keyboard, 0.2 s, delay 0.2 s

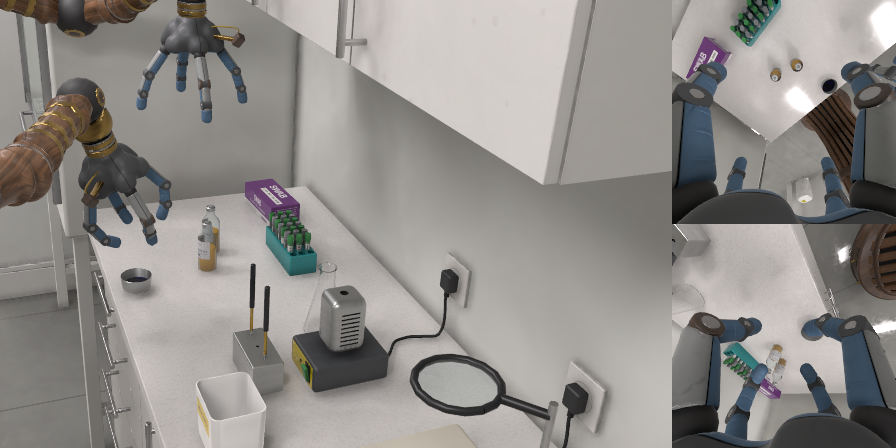R -346 706 1421, 27 94 20, -61 1 79, 87, tips 0 -56 179, 51 0 178, 0 51 178, -51 0 178. L -277 523 1683, 0 100 0, 40 0 -92, 195, tips 0 110 179, 110 0 179, 0 -110 179, -110 0 179. Camera 904, 3 43 90, 100 -6 0

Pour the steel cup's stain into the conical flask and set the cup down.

R> a15 f26 w23 k4 q13 l3 z5
